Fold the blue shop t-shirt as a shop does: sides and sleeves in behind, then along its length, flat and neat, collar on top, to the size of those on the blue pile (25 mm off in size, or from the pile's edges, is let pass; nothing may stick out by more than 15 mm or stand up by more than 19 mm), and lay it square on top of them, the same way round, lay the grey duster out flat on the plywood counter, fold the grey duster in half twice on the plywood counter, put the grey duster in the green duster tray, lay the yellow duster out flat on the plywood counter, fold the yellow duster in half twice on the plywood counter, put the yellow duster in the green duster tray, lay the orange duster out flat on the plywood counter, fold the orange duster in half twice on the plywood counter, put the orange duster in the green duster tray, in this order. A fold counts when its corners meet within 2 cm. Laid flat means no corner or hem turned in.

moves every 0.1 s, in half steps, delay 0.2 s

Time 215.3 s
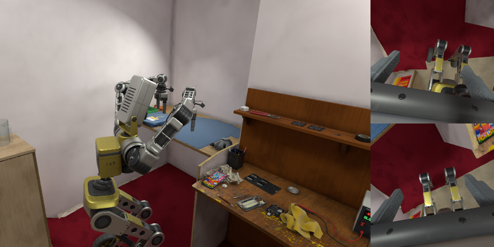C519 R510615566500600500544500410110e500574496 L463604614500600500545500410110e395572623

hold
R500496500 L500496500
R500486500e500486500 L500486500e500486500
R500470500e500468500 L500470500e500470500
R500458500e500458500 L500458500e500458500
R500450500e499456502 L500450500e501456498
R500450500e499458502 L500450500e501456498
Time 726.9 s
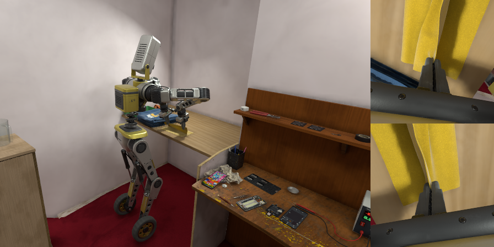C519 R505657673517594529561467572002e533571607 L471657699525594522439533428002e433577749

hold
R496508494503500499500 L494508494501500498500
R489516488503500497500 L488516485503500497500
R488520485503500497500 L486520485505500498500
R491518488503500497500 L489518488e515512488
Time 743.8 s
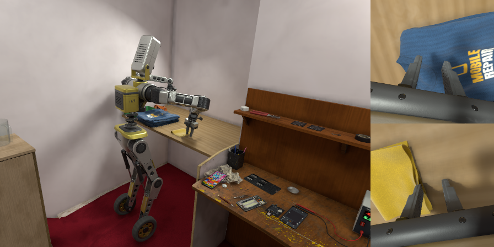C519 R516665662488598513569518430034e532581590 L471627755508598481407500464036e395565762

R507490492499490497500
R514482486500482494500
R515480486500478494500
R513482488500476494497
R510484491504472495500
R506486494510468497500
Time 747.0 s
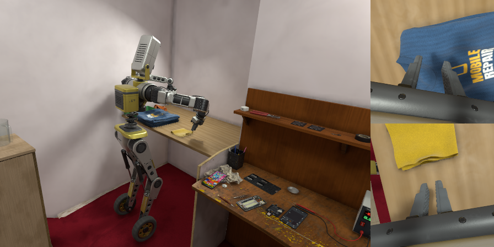C519 R524652658471591528569500572013e528579575 L471627755508598481407500464036e395565762

R470506555489500488500
R473508548489500488532 L500500500
R475512540489500488500
R480514533489500488534
R485514524489500488500
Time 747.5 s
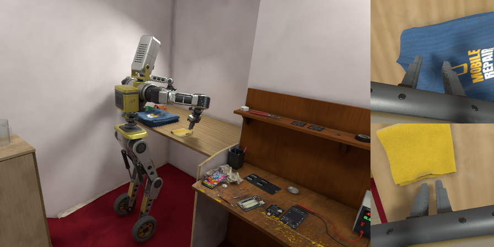C519 R518654668478595521569500572022e532578588 L471627755508598481407500464036e395565762

R490516518489500488500
R494522511489500490500
R496526505491500490500
R497526503491500490500e499498532
R498526499491500490500
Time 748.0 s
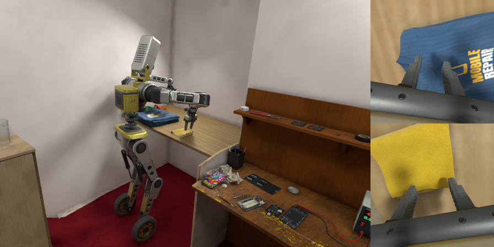C519 R514658675488599511569500572056e533578602 L471627755508598481407500464036e395565762

R503522499
R503520497499500497500
R508516494
R508514494
R508510494
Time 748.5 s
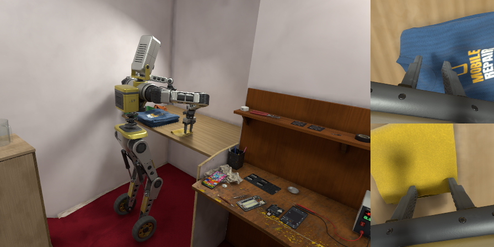C519 R514665675495600505569500572056e533579608 L471627755508598481407500464036e395565762

R508506496
hold
hold
hold
hold
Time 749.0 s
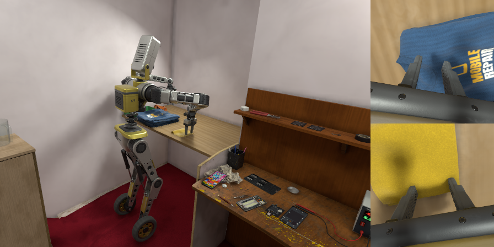C519 R516667674495600505569500572056e533580607 L471627755508598481407500464036e395565762

hold
R501496498 L500502481502496501500
R503486497 L500504464503490503500
R504478495 L501504456505486504500
R504476495501500503497 L501504456506486502500
R508474490506500508500 L500504458506486502500
R511474487512500513500 L500504458505486504500
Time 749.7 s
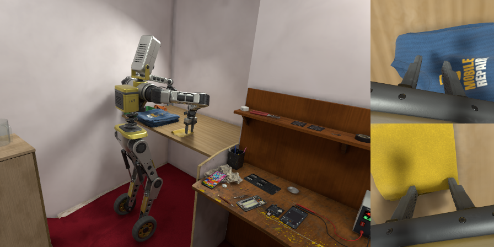C519 R516663673495600505569500572054e533579606 L471628748507598484410500457036e396564762

R516472480517500517500 L501504456505486504500
R518472474517500519497 L499504455504486501500
R521470469517500519500 L499504455504486501500
R521472471516500516500 L499504460503488503500
R514482479511500510500 L500504475503492503500
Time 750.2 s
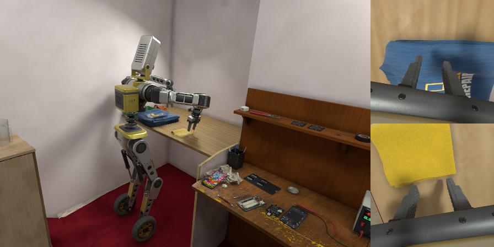C519 R520656668481597518569500572050e533578592 L471629736507599490416500445036e398563761

hold
R500500500
hold
B499500500
B492500500
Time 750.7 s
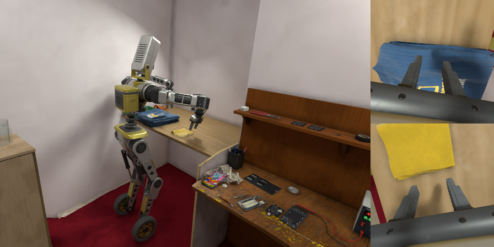C519 R523653664475594524569499572050e530578582 L471630731506600492419500441036e401562761

B479500500
B465500500
B453500500
B444500500
B440500500
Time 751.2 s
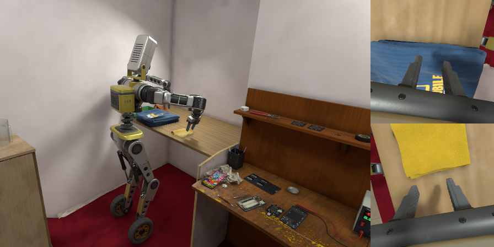C519 R514653657475594524569500572050e524578577 L463630725506599492419500441036e395562756

B441500501
B447500501
B455500500
B467500500
B481500500
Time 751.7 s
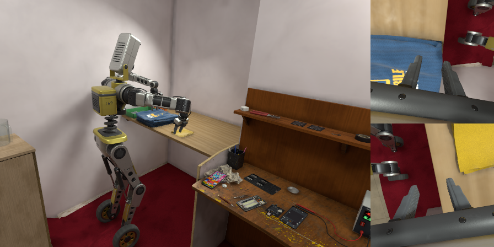C519 R490652638476594524569499572050e500578558 L438629705506599492419500441036e371562736

hold
hold
hold
hold
hold
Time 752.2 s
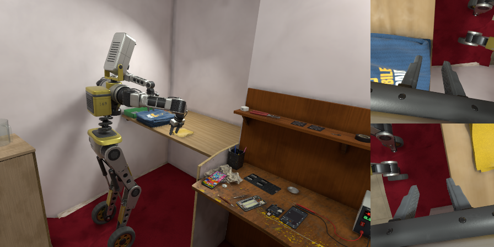C519 R485653634475594524569499572050e493578552 L434630701506599492419500441036e363562730

hold
R515500529 L509508474508494494500
R531500558 L516516448519490488500
R535502568 L519520439522488485500
R533502563 L521522442522488485500
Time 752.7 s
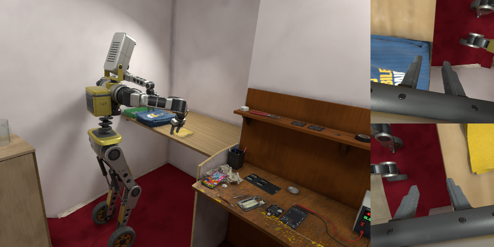C519 R487652638476594524569499572050e494578554 L434631697509600496421505439036e365562730

R530502559 L522524444522488486500
R531502558e501504558 L523524447520488486500
R527502556e499502561 L524524451521486484500
R524504553501500498495 L527526454522488485503
R522504550496500494500 L530528458521492482500e582514448
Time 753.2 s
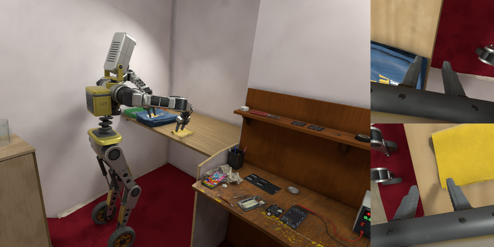C519 R496653654475594524569500572050e496581572 L440637682522596518431529434036e382560724

R523506549493500491495 L531530460522496480500e576516446
R521510548491502490500 L530534462522500480500
R519514547491502490495 L531536460522500480503
R516516544491500488500 L532536463523500478500
R514518539489500488495 L532536465523500478500
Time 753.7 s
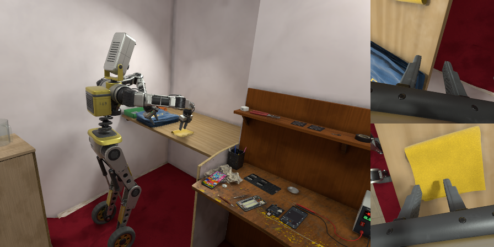C519 R502655668480596519569500572035e494582589 L448646670537585539441553439042e403565710

R512518532489500490500 L531536466523500478500
R510518527491500490500 L529536466522502480504
R508518520 L528534470522502480500e527566442
R505520515 L526530473520500480500e513576456
R502522511 L524528479520500480500e506574458
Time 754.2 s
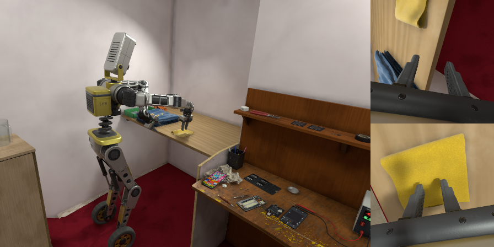C519 R506660677489599510569501572030e487585606 L457655660552566554454575453046e417577691

R501520509 L527528484519500481500e502566458
R501516504 L529526489519500481500e497562461
R502514501 L530524494519500481500e493558466
R500512500 L529520497519502483500e492550469
R500510500 L527516501518502485500e487548476
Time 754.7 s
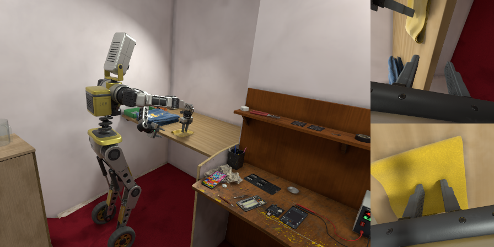C519 R507665679489599510569500572030e483589611 L464663656562544565470590468046e419596679

R500506500 L525510502513500488500e489536483
R500504500 L521508507507500492500e493522491
R500504500 L519504511506502496500e494512498
R500504500 L517504512506502496500e494512500
L512502508
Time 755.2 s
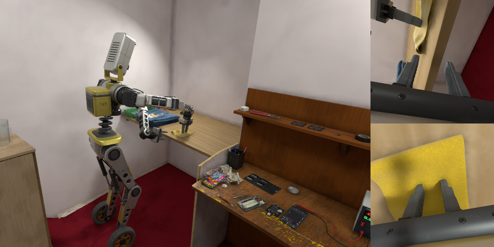C519 R507667679490599510569500572030e483590612 L471666657566528569481596480046e416607673

hold
hold
hold
R494504500
R487504500
R481504500
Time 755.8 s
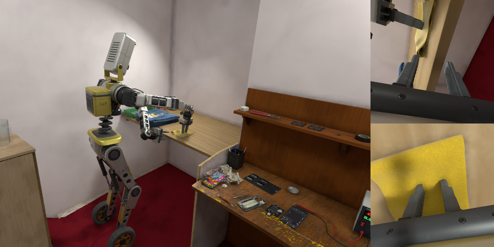C519 R506667679490599510569500572030e483590612 L473666658567526569482597482046e416608673

R478504501
R478504501
R477504498
R475504500
R470504500
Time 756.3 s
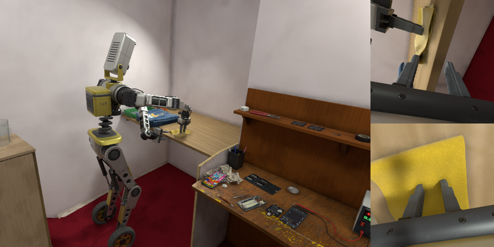C519 R502667679490599510569500572030e484589610 L473666658567526569482597482046e416608673

R468504501500500500500e504488495
R466504499
R465504498
R466504499
R469504498
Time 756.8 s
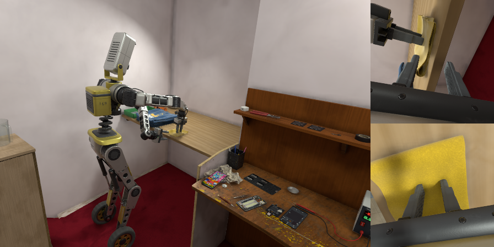C519 R494667679490599510569499572030e486587608 L473666658567526569482597482046e416608673

R470504494
R473504493
R475504491
R478504490
R479504488
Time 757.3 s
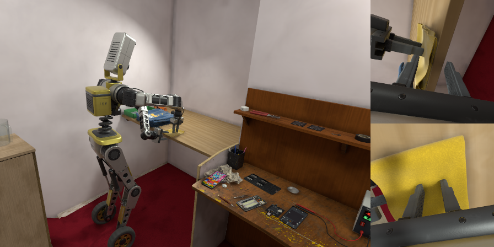C519 R486667678490599510569499572030e487585606 L473666658567526569482597482046e416608673

R481504489
R483504488
R487504489
R491504490
hold
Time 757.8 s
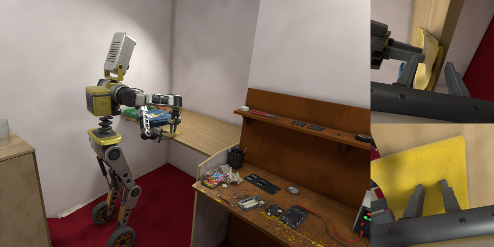C519 R482667676490599510569500572030e488584604 L473666658567526569482597482046e416608673

hold
R499504497
hold
L500502500500500500487
hold
Le494510504
hold
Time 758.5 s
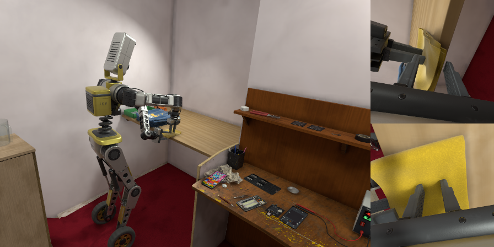C519 R481667675490599510569500572030e488584603 L473667658567526569482597482033e416608673

hold
hold
L502500501500500500487
Le494510504
hold
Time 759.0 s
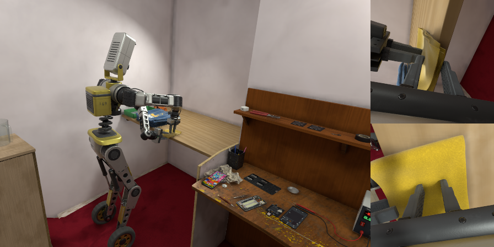C519 R481667675490599510569500572030e488584603 L473667658567526569482597482033e415610674

hold
L500502500
L500502500500500500490
hold
Le494508504
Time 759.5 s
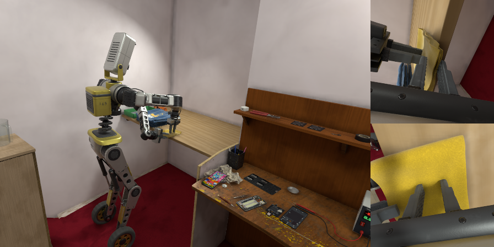C519 R481667675490599510569500572030e489584603 L473667658567526569482597482020e414611674

hold
L501502503500500500495
L502500501500500500495
L500504500e492508504
hold
